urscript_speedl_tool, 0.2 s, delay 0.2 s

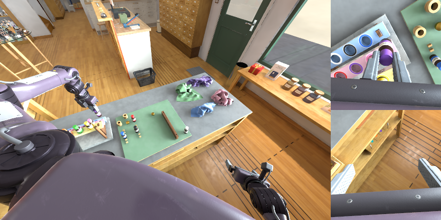R 369 603 106, 27 77 59, 91 0 -41, 110. L -479 594 459, 0 100 1, 99 0 -17, 22. Base. Camera 796, 0 79 61, 100 0 0

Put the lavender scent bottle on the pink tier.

speedl(in_tool([0.000, -0.002, 0.001, 0.00, 0.00, 0.00]), a=5) # right
rq_move(0) # right
speedl(in_tool([-0.157, -0.137, 0.032, 0.01, -0.02, -0.11]), a=5) # left
rq_move(254) # left
set_base([0.000, 0.000, 0.00])
